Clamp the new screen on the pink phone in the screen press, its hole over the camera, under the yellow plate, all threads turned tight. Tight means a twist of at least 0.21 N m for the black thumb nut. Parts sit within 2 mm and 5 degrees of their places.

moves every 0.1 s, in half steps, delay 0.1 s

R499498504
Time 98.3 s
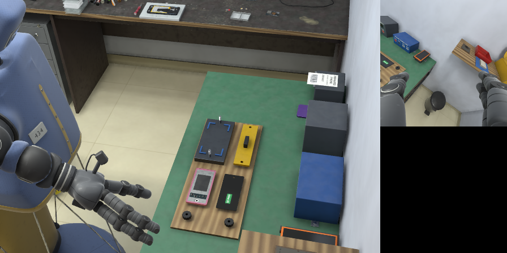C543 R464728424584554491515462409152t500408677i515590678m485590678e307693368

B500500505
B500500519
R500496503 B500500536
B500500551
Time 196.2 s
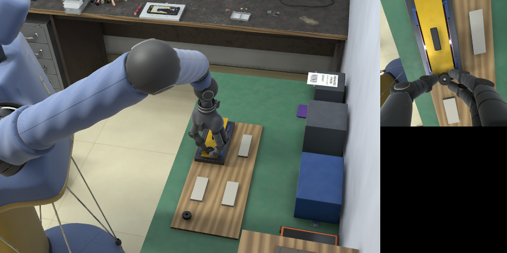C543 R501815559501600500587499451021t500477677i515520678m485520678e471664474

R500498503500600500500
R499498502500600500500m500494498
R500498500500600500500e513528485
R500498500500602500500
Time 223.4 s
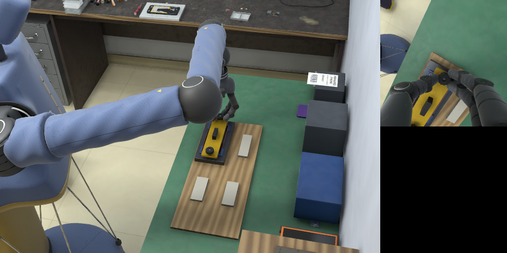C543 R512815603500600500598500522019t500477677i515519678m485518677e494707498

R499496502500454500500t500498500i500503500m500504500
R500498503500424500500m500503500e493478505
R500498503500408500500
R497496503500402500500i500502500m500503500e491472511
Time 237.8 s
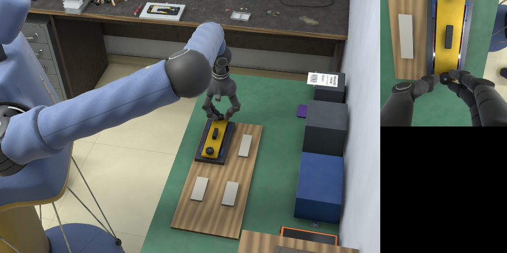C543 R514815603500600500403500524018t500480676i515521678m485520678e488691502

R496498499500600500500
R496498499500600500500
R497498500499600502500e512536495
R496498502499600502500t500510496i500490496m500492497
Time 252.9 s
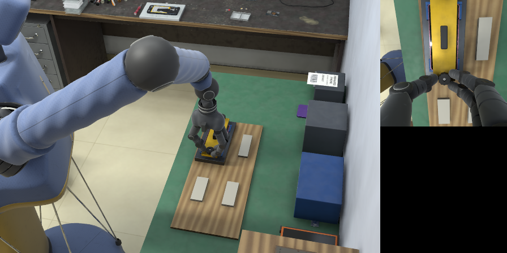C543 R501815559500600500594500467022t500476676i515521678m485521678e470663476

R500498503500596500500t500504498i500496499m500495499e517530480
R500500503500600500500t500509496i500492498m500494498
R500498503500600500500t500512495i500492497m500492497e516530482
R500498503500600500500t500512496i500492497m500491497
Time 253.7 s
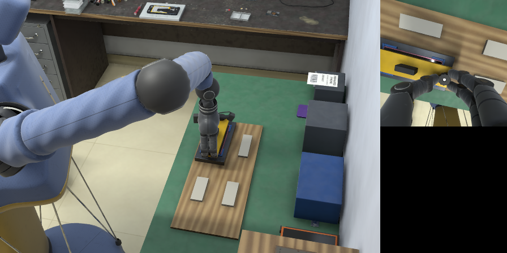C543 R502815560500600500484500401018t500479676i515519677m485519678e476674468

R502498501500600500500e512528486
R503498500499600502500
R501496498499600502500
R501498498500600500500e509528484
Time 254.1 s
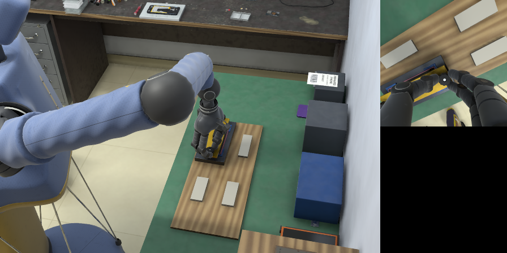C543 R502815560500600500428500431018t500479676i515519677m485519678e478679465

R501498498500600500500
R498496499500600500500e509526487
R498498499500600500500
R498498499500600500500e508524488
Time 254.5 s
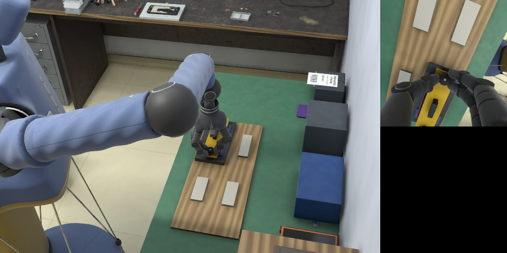C543 R502815559500600500400500506018t500480676i515520678m485520678e480685462

R498496499500600500500
R498496499500600500500
R498498499499600502500e508524491
R498498499499600502500
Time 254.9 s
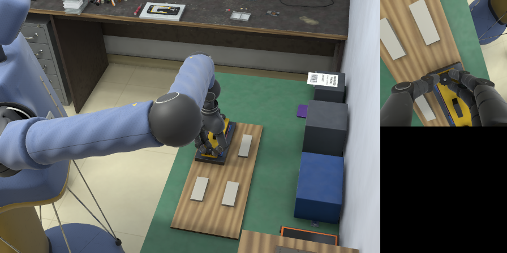C543 R502815559500600500424500565018t500480676i515520678m485520678e482690459

R497496500500600500500e506522492
R497496500500600500500
R497498500500600500500e505520497
R499498502499600502500t500509497i500490497m500489496
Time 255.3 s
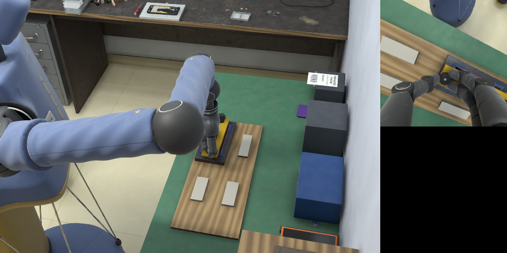C543 R502815558500600500496500600018t500480676i515521678m485520678e483695457

R499496502499600502500
R499498502500602500500e506526492
R499498502498600499500
R499496502498572499500
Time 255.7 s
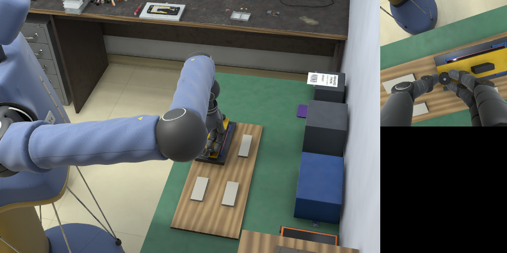C543 R501815559500600500564500577018t500479677i515520678m485519678e484699456

R499496502500532500500
Rm500492497
hold
Rt500510496i500493498m500493498
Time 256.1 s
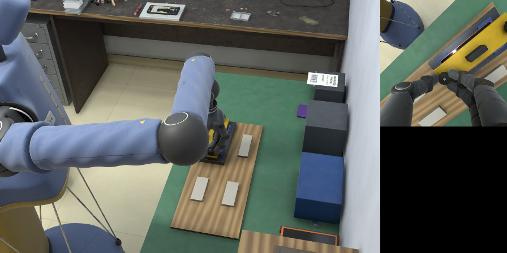C543 R501815559500600500585500552018t500479677i515519678m485518678e485701456

Rt500504498i500497499m500497499e496488502
R499496502498496499500t500499500i500501500m500501500e493474505
R499496502498486499500t500498500i500502500m500502500e491466508
R500496500500476500500t500497500i500503500m500503500e490470505
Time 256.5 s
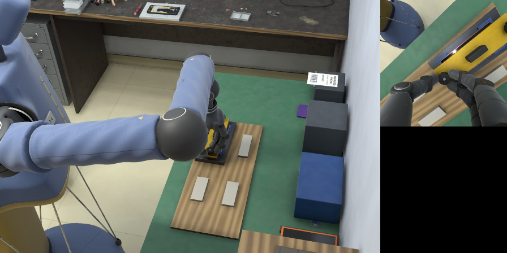C543 R501815559500600500584500554020t500477677i515520678m485519678e484698456

R500496500500452500500t500496500i500504500m500504500
R499496502500424500500m500504500e496484505
R499498504500406500500i500503500
R500496503498402499500i500501500m500502500e494478508
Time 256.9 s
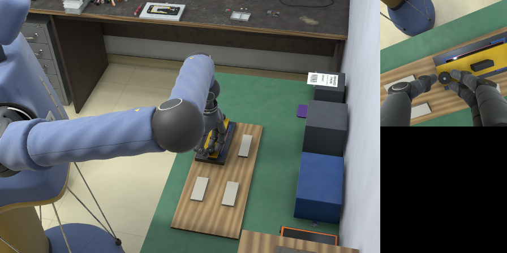C543 R502815559500600500555500584028t500473677i515524678m485523678e483693458

R499498502498402499500
R497496503500402500500m500501500e494480508
R499498502500404500500m500501500
R500496503501406498500e500500497
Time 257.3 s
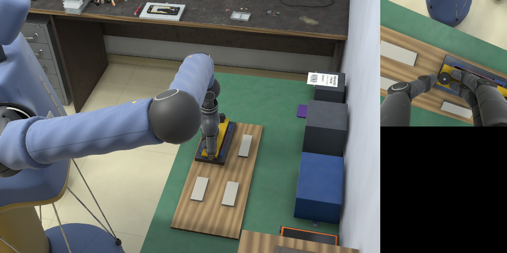C543 R502815559500600500486500599029t500473677i515525678m485525678e481688460

R499498502500408500500
R499498502500408500500
R497498503500404500500e494482508
R497498503500402497500
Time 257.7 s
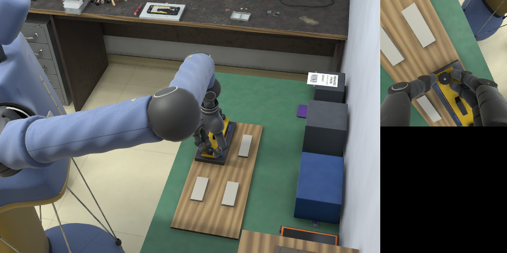C543 R502815559499600500426500567030t500473677i515525678m485525678e481686461

R499496504500402497500e491476511
R499498502500402500500
R497498503500402500500e492480512
R497498503500402500500
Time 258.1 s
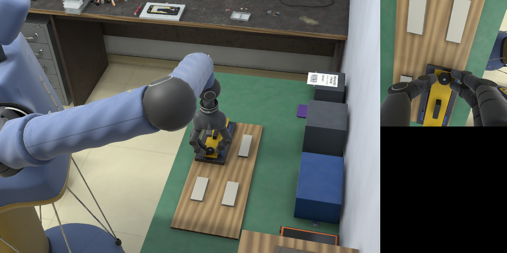C543 R502815559499600500400499501030t500473677i515525678m485525678e479681463

R497496503501404498500e491478513
R499498502500402497500
R497496503500402497500
R496498502500402500500e491480516
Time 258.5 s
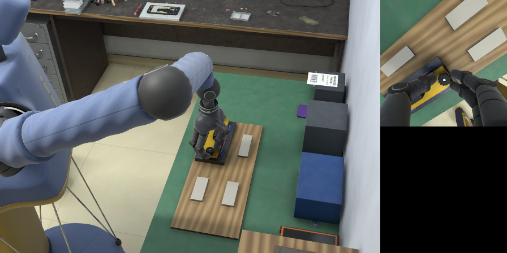C543 R502815559500600500424500435030t500473677i515525678m485525678e477676466

R497496503500402500500
R497496503500402500500
R496498502500402500500e490478515
R497498500500402500500
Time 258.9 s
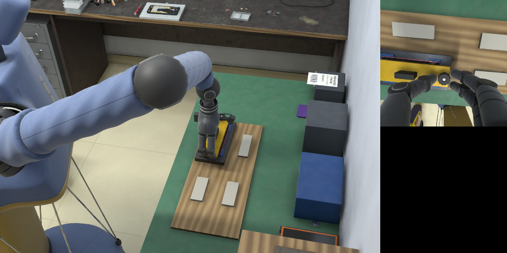C543 R502815560500600500478500403030t500473677i515525678m485525678e474671470

R497496500501404498500
R497498500501404498500e489478517
R497498500501402498500
R496496502498400499500
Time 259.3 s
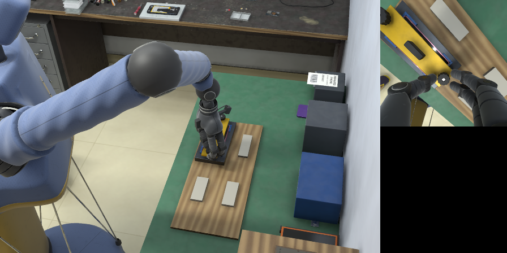C543 R502815559500600500547500412030t500473677i515525678m485525678e472665474

R496498502498398499500e488478524
R499498502500396500500
R497498500500402500500
R497496500500436500500e493486515
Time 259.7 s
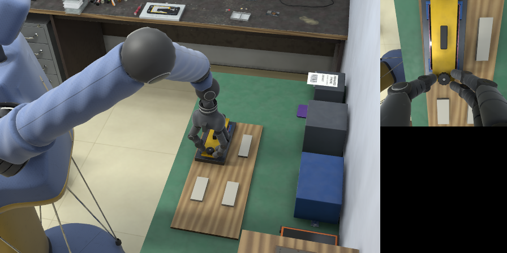C543 R502815559500600500597500477030t500473677i515525678m485525678e468660479

R497496500500474500500
R499498502
hold
hold
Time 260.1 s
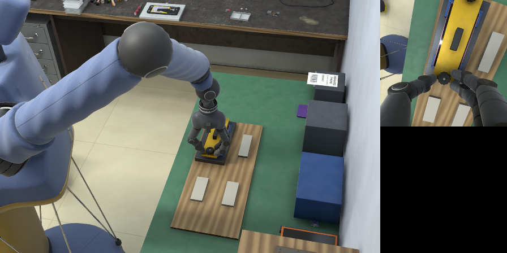C543 R502815559500600500600500496030t500473677i515525678m485525678e467657481

hold
R496498502500502500500t500505500i500495500m500495500
R495498503
R496498502501502498500t500505500i500495500
R497498503500510497500t500505500i500495500m500495500
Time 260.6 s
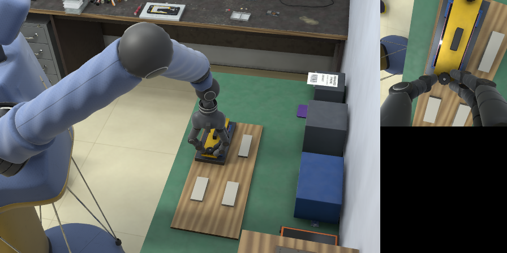C543 R501815559499600500600501495024t500476677i515522678m485522678e467657481

R497496503500542500500t500508497i500495498m500495498
R499498504499578502500t500515494i500489496m500489496
R500498503500596500500t500517493i500487495m500487495e517528480
R500496503500602500500t500514494i500490496m500490496
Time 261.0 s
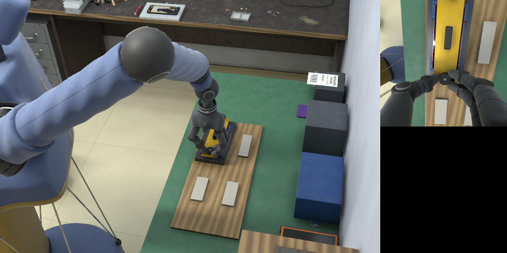C543 R501815559500600500594500466018t500479677i515519678m485520678e469660478

R500496503500602500500t500515494i500489496m500490497e517528477
R500496503500602500500
R500496503500602500500t500514495i500490497e517528480
R502496501500604500500
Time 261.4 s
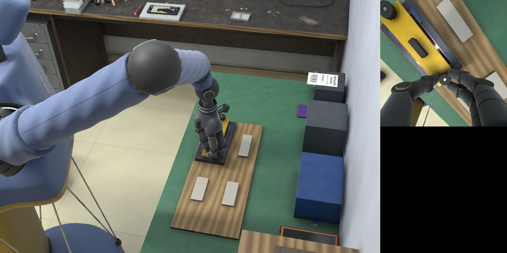C543 R502815560500600500546500411017t500480676i515519678m485519678e472665474

R502496501500604500500m500491497e514530480
R502498501500602500500
R502496501500602500500t500513495i500491497e513528482
R500496500500602500500t500512495m500492497
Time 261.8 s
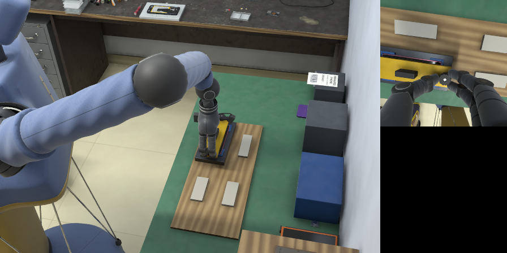C543 R502815560500600500473500404017t500479676i515519678m485519678e475671470

R500496500500600500500i500492497e513528482
R501496498502600501500
R500496500502598501500e511528483
R498496499500598500500
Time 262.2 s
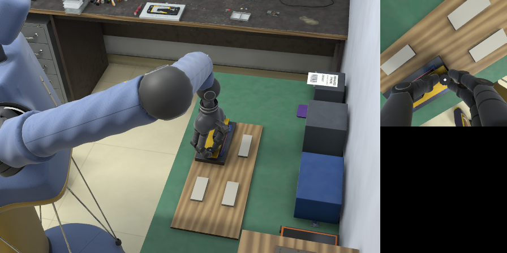C543 R503815560500600500415500448018t500479676i515519678m485520678e477677466

R498496499500598500500
R498496499500598500500t500513495i500490497m500490497e509528487
R498496499499596502500
R497496500499592502500e508522491
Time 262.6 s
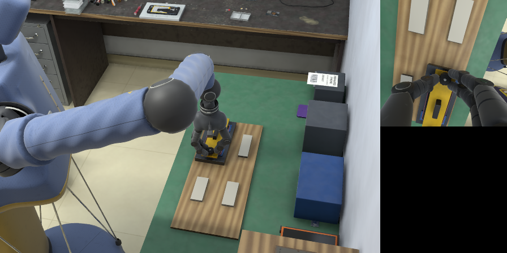C543 R503815559500600501400500508017t500480676i515519678m485520678e479682462

R497498503500590500500t500511496i500493498m500487496
R499498504500590500500e508522491
R500496506500590500500t500510496i500498499m500486495
R500496506500590500500t500509497i500499499m500486495
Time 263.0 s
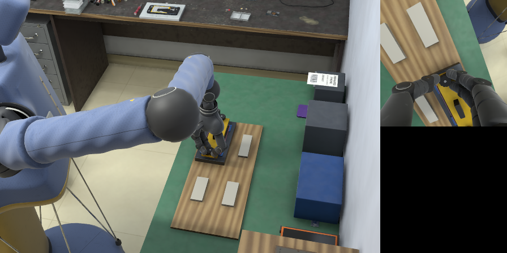C543 R502815558500600500433500574015t500481676i515515677m485523679e480687460

R503498505501590498500t500508497i500500499m500488496e506522490
R505496507501590498500i500504501m500488496
R503496505500566500500i500507502
R499496504500530500500i500505502m500484495
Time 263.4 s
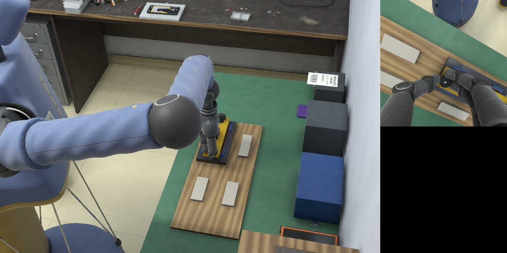C543 R502815558500600500491500600015t500481676i515512676m485524679e482691458

R500496503t500509497i500504502
hold
Ri500501500m500483494
R500498503500520500500
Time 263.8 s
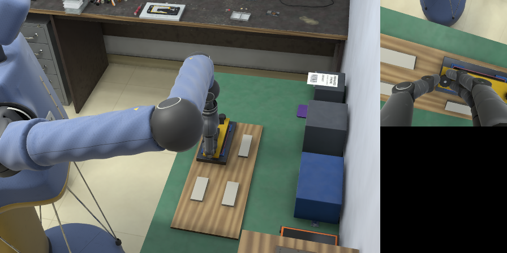C543 R502815558500600500504500600016t500481676i515514677m485524679e482692458

R500498503500550500500m500484495e504510498
R500496503500568500500i500503501
R499496502500570500500
R499498502500552500500
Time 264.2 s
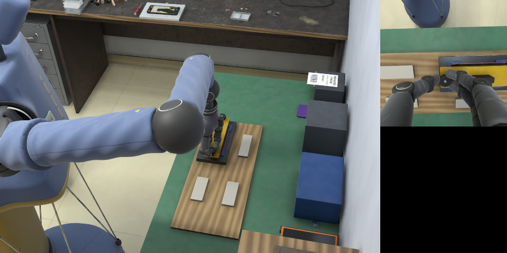C543 R502815559500600500539500592016t500481676i515514676m485524679e483693458

R500498500t500508497m500486495
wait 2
Rt500505498i500502501m500490497
Rt500501499i500501500m500497499
Rt500499500m500501500
Rt500497500i500503500m500502500
Rt500496500i500505500m500503500
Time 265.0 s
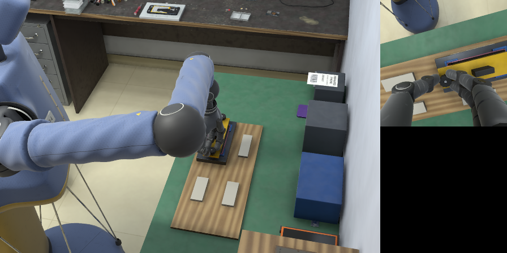C543 R501815559500600501553500585017t500480676i515514676m485526679e483696457

Rt500494500i500509501m500504500
Rt500486500i500520501m500512499
Rt500482501i500530502m500515499
Rt500485500i500528501m500510499
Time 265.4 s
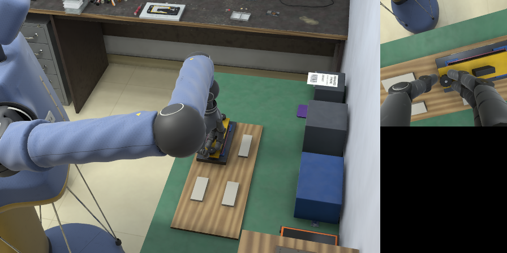C543 R501815559500600500553500585030t500473676i515521676m485531679e483696457

Rt500491500i500512500
Ri500501501
hold
R499496502500496500500
